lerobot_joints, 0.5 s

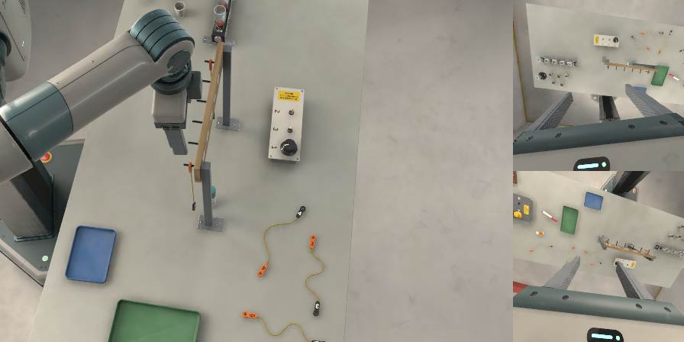R joints -8 129 28 109 -47 87 -139, 455 -394 689, 5 7 -100, 16 98 8, 88. L joints 139 16 -105 84 -44 97 -116, 522 41 763, 0 0 -100, 0 -100 0, 128. Torso joints 930. Base. Camera 464 -933 1652, 10 41 -91, 99 -14 5
{"right_j1.pos": -7.7, "right_j2.pos": 128.5, "right_j3.pos": 27.7, "right_j4.pos": 108.9, "right_j5.pos": -47.1, "right_j6.pos": 86.8, "right_j7.pos": -139.0, "right_grip.pos": 69, "left_j1.pos": 139.5, "left_j2.pos": 16.5, "left_j3.pos": -104.8, "left_j4.pos": 83.6, "left_j5.pos": -43.6, "left_j6.pos": 97.1, "left_j7.pos": -116.2, "left_grip.pos": 100, "t1.pos": 930.3, "forward.pos": 0.0, "left.pos": 0.0, "turn_left.pos": 0.0}

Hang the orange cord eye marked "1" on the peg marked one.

{"right_j1.pos": -4.3, "right_j2.pos": 121.0, "right_j3.pos": 17.7, "right_j4.pos": 121.7, "right_j5.pos": -53.3, "right_j6.pos": 59.3, "right_j7.pos": -101.5, "right_grip.pos": 26, "left_j1.pos": 139.5, "left_j2.pos": 16.5, "left_j3.pos": -104.8, "left_j4.pos": 83.6, "left_j5.pos": -43.6, "left_j6.pos": 97.1, "left_j7.pos": -116.2, "left_grip.pos": 100, "t1.pos": 930.3, "forward.pos": -0.2, "left.pos": 0.1, "turn_left.pos": 0.0}
